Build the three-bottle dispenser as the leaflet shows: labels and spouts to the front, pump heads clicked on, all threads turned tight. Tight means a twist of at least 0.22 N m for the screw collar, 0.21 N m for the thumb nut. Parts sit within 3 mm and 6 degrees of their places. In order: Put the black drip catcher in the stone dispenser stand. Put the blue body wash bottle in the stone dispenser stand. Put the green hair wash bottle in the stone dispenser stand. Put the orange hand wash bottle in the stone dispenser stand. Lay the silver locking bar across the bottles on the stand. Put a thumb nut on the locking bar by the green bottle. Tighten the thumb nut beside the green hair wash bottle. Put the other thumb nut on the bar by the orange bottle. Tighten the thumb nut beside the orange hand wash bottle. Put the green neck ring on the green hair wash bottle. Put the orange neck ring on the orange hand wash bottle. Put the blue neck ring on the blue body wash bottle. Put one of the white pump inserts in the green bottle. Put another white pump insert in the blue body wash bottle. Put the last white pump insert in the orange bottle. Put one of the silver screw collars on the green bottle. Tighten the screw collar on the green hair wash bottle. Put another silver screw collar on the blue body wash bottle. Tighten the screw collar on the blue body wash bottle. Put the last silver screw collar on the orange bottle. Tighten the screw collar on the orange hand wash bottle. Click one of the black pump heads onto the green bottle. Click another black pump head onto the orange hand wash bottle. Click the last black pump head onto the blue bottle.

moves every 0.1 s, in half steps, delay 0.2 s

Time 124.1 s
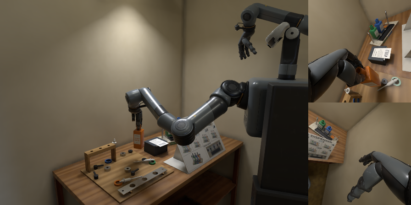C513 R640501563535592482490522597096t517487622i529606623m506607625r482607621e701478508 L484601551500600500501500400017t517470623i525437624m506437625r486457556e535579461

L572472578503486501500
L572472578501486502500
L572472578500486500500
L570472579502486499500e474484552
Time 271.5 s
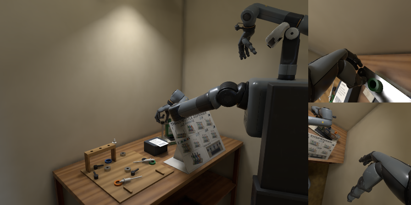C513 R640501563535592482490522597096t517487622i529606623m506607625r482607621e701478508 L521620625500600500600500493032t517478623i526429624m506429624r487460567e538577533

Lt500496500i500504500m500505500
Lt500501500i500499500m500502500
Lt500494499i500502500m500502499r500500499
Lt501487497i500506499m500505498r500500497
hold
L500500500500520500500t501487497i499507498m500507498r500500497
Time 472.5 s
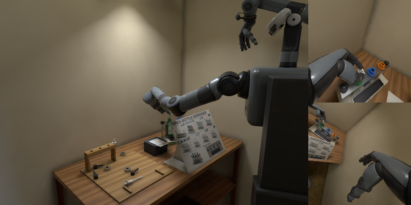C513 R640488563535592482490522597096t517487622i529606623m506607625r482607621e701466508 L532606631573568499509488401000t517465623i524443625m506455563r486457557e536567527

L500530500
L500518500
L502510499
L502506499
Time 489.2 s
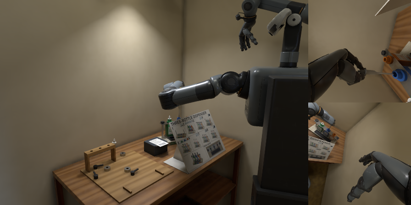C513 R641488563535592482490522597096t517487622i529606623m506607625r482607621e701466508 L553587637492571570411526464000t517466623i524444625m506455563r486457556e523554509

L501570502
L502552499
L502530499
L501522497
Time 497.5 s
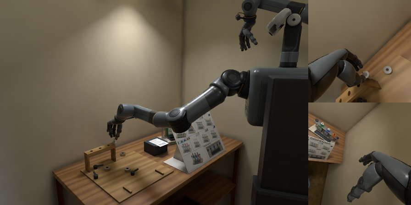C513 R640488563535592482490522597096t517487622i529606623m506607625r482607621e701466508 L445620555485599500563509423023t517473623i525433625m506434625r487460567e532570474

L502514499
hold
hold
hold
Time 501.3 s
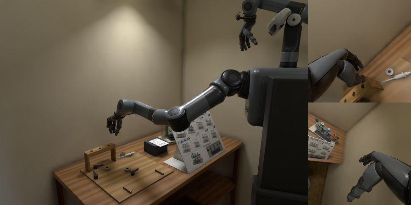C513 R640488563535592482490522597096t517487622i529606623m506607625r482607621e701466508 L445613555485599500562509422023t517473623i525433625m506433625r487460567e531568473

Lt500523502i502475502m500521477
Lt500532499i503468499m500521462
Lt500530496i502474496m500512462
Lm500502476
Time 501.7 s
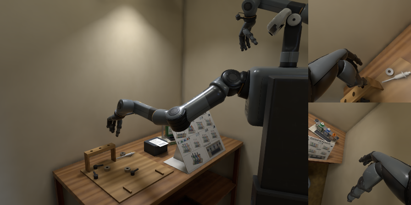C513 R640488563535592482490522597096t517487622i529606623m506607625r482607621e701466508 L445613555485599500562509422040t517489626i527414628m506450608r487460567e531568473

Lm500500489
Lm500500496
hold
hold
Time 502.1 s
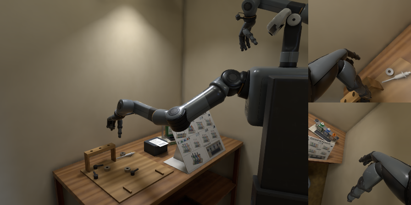C513 R640488563535592482490522597096t517487622i529606623m506607625r482607621e701466508 L445613555485599500562509422071t517513622i529395624m506456576r487460567e531568473

Le495486492
L500498500e485460481
Le477440479
L499496498e476434482
L499498498501498502500e478434488
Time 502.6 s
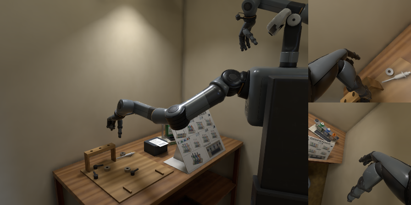C513 R640488563535592482490522597096t517487622i529606623m506607625r482607621e701466508 L445613555485599500562509422071t517513621i529394623m506456575r487460567e529564472

L497498499e481430493
Le486444500
hold
hold
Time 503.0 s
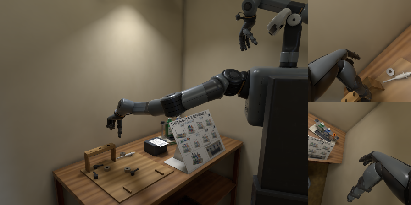C513 R640488563535592482490522597096t517487622i529606623m506607625r482607621e701466508 L445613555484599500563510423071t517513621i529394623m506456575r487460567e524550469

hold
hold
L522518508499500503500t500488502i499509501e510532493
L542538518497498507500t500483502i498515501e521562491
L556552528495496510500t500483502i498515501e525572498
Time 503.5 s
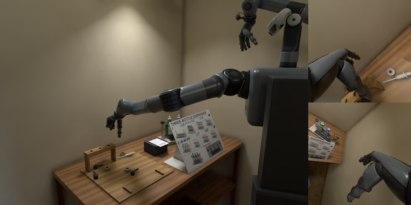C513 R640488563535592482490522597096t517487622i529606623m506607625r482607621e701466508 L445613555485599500563510423071t517513621i529394623m506456575r487460567e523546469

L564558533494496513500t500487500i499513500
L567562533494498513500t500487500i499513500
L568562532495498510500t500486500i499512500
L568560532495496510500t500488500i499512500
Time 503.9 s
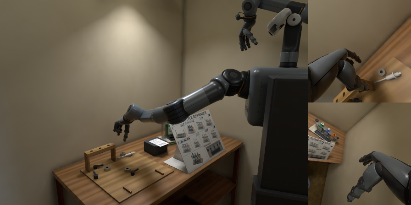C513 R640488563535592482490522597096t517487622i529606623m506607625r482607621e701466508 L456623560478597496564512424043t517494624i527412625m506456575r487460567e528561468

L562558529496496512500t500491500i499512500
L543550522497498509500t500493500i499512500
L524538511496500505500t500492500i499505500
L509520503t500497500i499505500
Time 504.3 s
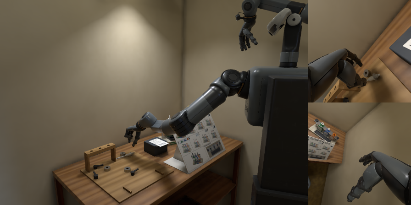C513 R640488563535592482490522597096t517487622i529606623m506607625r482607621e701466508 L470636567470595492565514425021t517479624i526428625m506456575r487460567e536575472

L503506501500500500500t500496500
L499500498t500499499i500503499
Lt501494498i500506498m500500498r500500498
Lt500499500i500501500m500499500r500500499
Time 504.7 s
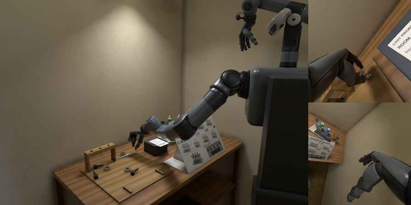C513 R640488563535592482490522597096t517487622i529606623m506607625r482607621e701466508 L473642568468594490565515425011t517474624i525436625m506456575r487460567e538579474

Lt500497500i500503500m500500499
Lt500494499i499505499m500500497r500500497
Lt500500501i500497501m500500501r500500501
Lt500502501
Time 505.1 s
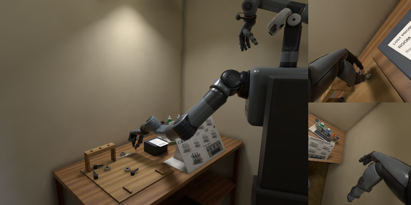C513 R641488563535592482490522597096t517487622i529606623m506607625r482607621e701466508 L473642568468594490565515425006t517470623i525440624m506456574r487460566e538579474

Lm500500502
hold
hold
L495520496500502500500
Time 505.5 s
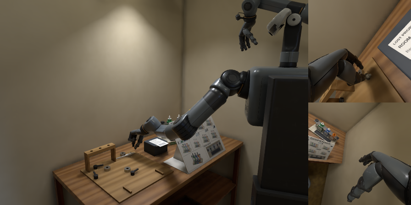C513 R640488563535592482490522597096t517487622i529606623m506607625r482607621e701466508 L473642568468594491565515425007t517470624i525437625m506456575r487460567e538579474

L490540492500504500500
L488544493500504500500
L488538496
L492528495
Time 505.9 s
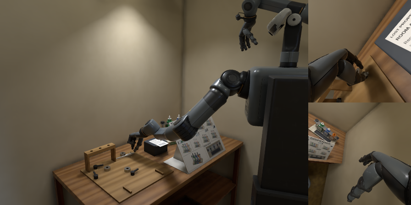C513 R641488563535592482490522597096t517487622i529606623m506607625r482607621e701466508 L471647567467594491564515424007t517470624i525437625m506456575r487460567e539580475

L496518498
hold
hold
hold
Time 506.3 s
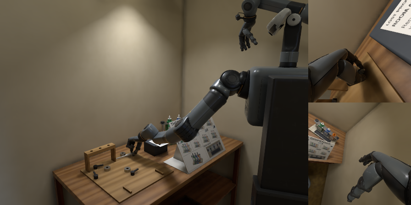C513 R640488563535592482490522597096t517487622i529606623m506607625r482607621e701466508 L469653566468594491563515424007t517470624i525437625m506456575r487460567e540582477

hold
hold
hold
Lt500494500i500506500
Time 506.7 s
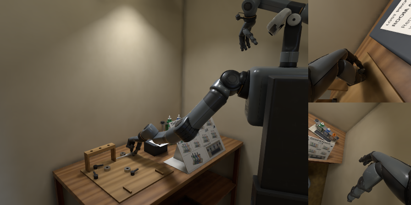C513 R640488563535592482490522597096t517487622i529606623m506607625r482607621e701466508 L469653566467594491563515424007t517470624i525437625m506456575r487460567e540582477

hold
Lt500494500i500507500
L500500500t500499499i500503499
Lt501495498i500506497m500500499r500500499
Lt501491497i499509496m500500497r500500497
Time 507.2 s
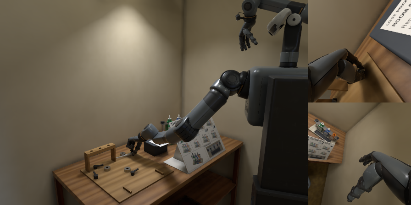C513 R640488563535592482490522597096t517487622i529606623m506607625r482607621e701466508 L469653566467594491563515424001t517466624i525441626m506456575r487460567e540582477

Lt501488497i499511496
Lt502489497m500500497r500500497
Lm500500497r500500497
Lm500500497r500500497
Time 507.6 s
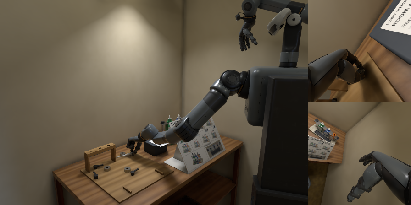C513 R640488563535592482490522597096t517487622i529606623m506607625r482607621e701466508 L469653566467594491563515424000t516465623i524442625m506456572r487460564e540582477

Lm500500497r500500497
hold
Lm500500497r500499497
L500498500
L500496500m500500497r500499498
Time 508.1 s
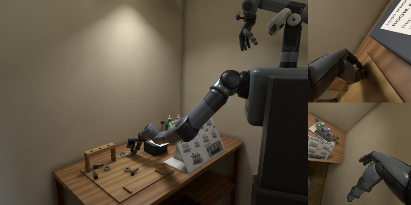C513 R640488563535592482490522597096t517487622i529606623m506607625r482607621e701466508 L469653566467594491563515424000t516464623i524442625m506456568r487460560e540582477

L499484498502502499500
L499464498502502496500
L499440498503504491500m500499499r500499499e468454473
L497416499506506484500e455428467
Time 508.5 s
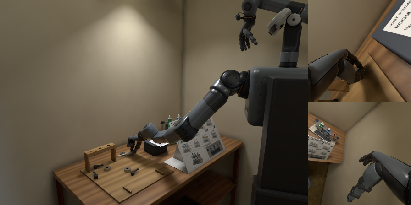C513 R640488563535592482490522597096t517487622i529606623m506607625r482607621e701466508 L469650566468594492563515424000t516464623i524442625m506456565r487458557e540581477

L501402502509508477500
L511398510509510473500
L523400521509510473500
L536406529507510474500e483458492
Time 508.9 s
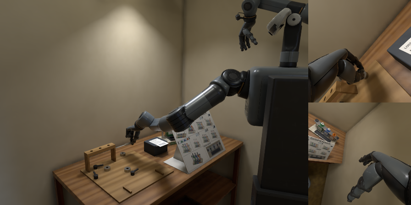C513 R640488563535592482490522597096t517487622i529606623m506607625r482607621e701466508 L470632567481598499560511421000t516464623i524442625m506455564r486457556e532568470

L545414537507510474500e498498504
L555420545508510471500e495502515
L560430549506510472500
L564440554507510474500
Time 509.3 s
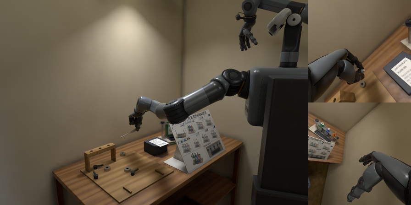C513 R640488563535592482490522597096t517487622i529606623m506607625r482607621e701466508 L479612574500600506555504417000t516464623i524442625m506455564r486457556e527558468

L568448558507510474500
L572456560504510473500
L573462562504512473500
L573466562504510473500e490496547
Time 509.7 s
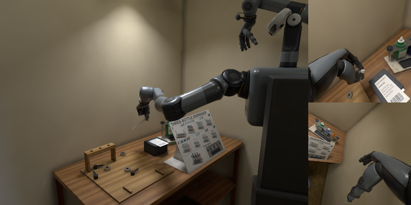C513 R640488563535592482490522597096t517487622i529606623m506607625r482607621e701466508 L495599586520597509549498413000t516464623i524442625m506455564r486457556e525557474

L575468561504510473500t504490497e491496549
L576468563504510473500e494500554
L576468563503510472500e496502557
L576468563503510472500e497498559
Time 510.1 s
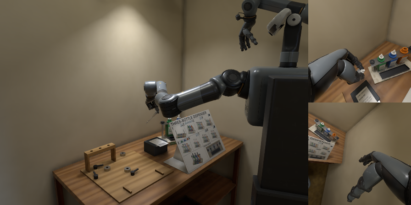C513 R640488563535592482490522597096t517487622i529606623m506607625r482607621e701466508 L512592600540591509540491409000t517465623i524442625m506455564r486457556e523556484

L576468563504510473500e501500561
L577468564503510475500
L579468563502510473500
L577468564502510473500
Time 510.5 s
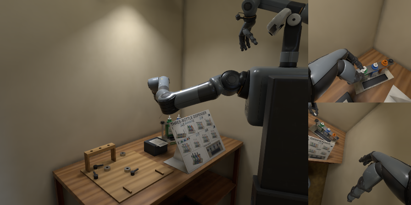C513 R640488563535592482490522597096t517487622i529606623m506607625r482607621e701466508 L530585614559580507531485406000t517465623i524442625m506455564r486457556e522556497

L577472564502510473500
L579476563500510474500
L579482563500508474500
L580488565500508474500
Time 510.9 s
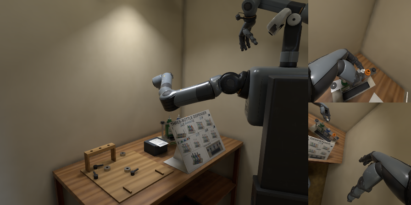C513 R640488563535592483490522597096t517487622i529606623m506607625r482607621e701466508 L548578628575566501519480404000t517465623i524442625m506455564r486457556e525557513

L578506562500508474500
L565532553498508475500
L547550536499508479500
L521554515499504487500
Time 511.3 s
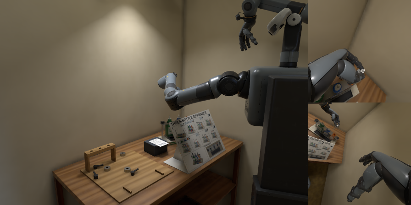C513 R641488563535592482490522597096t517487622i529606623m506607625r482607621e701466508 L565577641586550495508476403000t517465623i524442625m506455564r486457556e533560529

L506540501500502493500
hold
L498502497
L499500498
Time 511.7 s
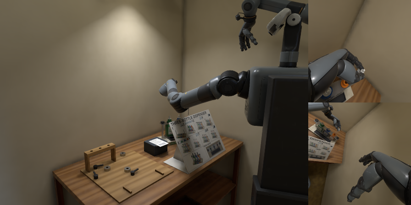C513 R640488563535592482490522597096t517487622i529606623m506607625r482607621e701466508 L569586645590542491502475403000t517465623i524442625m506455564r486457556e540565536

hold
L499502503497500499500
L497504502493500497500
L496504500492500495500
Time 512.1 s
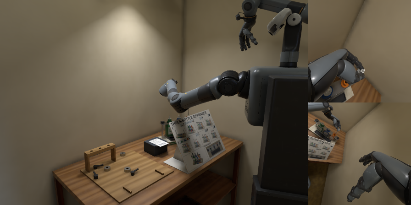C513 R641488563535592482490522597096t517487622i529606623m506607625r482607621e701466508 L569586644590542491503475403000t517465623i524442625m506455564r486457556e540565536

L496504500
L498520501497500499500
L502550499
L502572499
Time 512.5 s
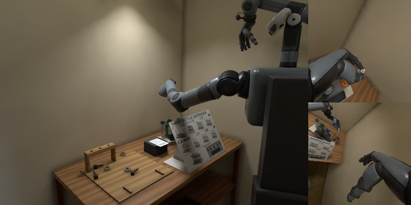C513 R640488563535592482490522597096t517487622i529606623m506607625r482607621e701466508 L568587645591540490502471404000t517465623i524442625m506455564r486457556e541564538

L500576500
L501562502
L502540499
L502524499
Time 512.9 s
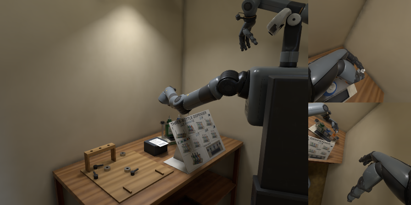C513 R640488563535592482490522597096t517487622i529606623m506607625r482607621e701466508 L568602645591539490502470405000t517465623i524442625m506455564r486457556e545568539

L501518497
L502524499
L500534500
L500534500
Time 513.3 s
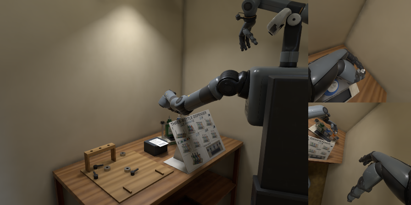C513 R641488563535592482490522597096t517487622i529606623m506607625r482607621e701466508 L568608645591540490502471404000t517465623i524442625m506455564r486457556e548570540

L500524500
L502516499
L502508499
L502502499500500500500
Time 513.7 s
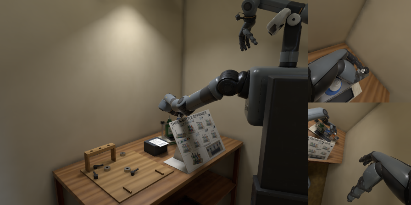C513 R640488563535592482490522597096t517487622i529606623m506607625r482607621e701466508 L568614645591540490502470405000t517465623i524442625m506455564r486457556e550570543

hold
L500500500
hold
hold
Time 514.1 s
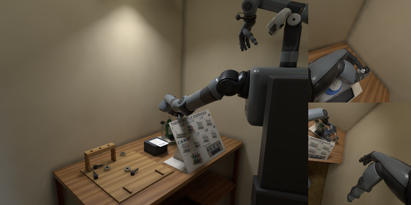C513 R640488563535592482490522597096t517487622i529606623m506607625r482607621e701466508 L568615645591540490502470405000t517464623i524442625m506455564r486457556e551570543

Lt501495499i499506498
Lt500501500i500501500
Li500499500
Lt500501500i500498500
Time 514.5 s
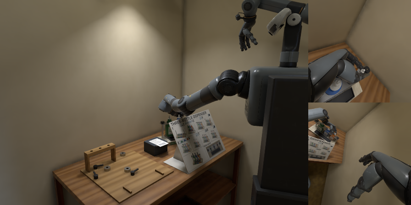C513 R640488563535592482490522597096t517487622i529606623m506607625r482607621e701466508 L568615645591540490502470405000t517465624i524442625m506455564r486457556e551570543

Lt500502500i500498500
Lt500503500i500497500
Lt501506500i501493500m500501504r500501504
Li500495500m500500506r500502506
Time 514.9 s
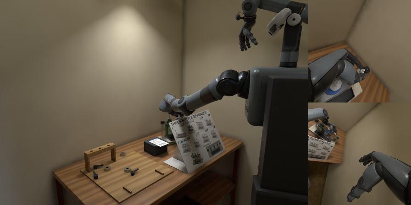C513 R640488563535592482490522597096t517487622i529606623m506607625r482607621e701466508 L568615645591540490502470405003t516467624i525440625m506455564r486457556e551570543

Lm500500506r500502507
Lt500502500m500500506r500501505
L496494500m500501505r500500504
L488488500
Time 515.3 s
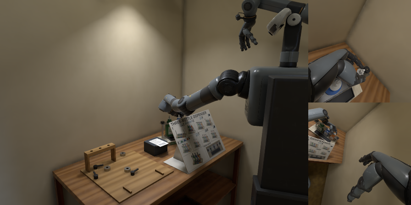C513 R640488563535592482490522597096t517487622i529606623m506607625r482607621e701466508 L568615645591540490502470405011t517472624i525434625m506455570r487460563e551570543

L479482501m500500502
L475478502r500500501
L475478502
L478480502
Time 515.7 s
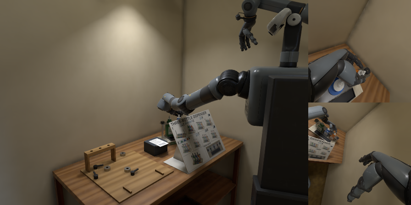C513 R640488563535592482490522597096t517487622i529606623m506607625r482607621e701466508 L565612645591540490502470404011t517473624i525434625m506456574r487460566e550569544

L487488501
hold
hold
L500498500
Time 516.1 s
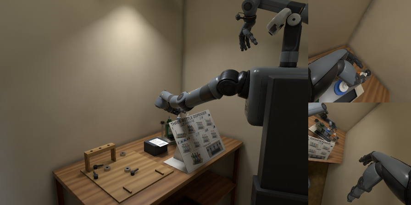C513 R640488563535592482490522597096t517487622i529606623m506607625r482607621e701466508 L561609646591540490502470405012t517473624i525434625m506456575r487460567e550566546

hold
Lt500501500i500498500m500500501
Lt499509502i501488502m500499512
Lt499523502i502475502m500485534
Lt500532500i503466499m500463545
Lt501530496m500443534
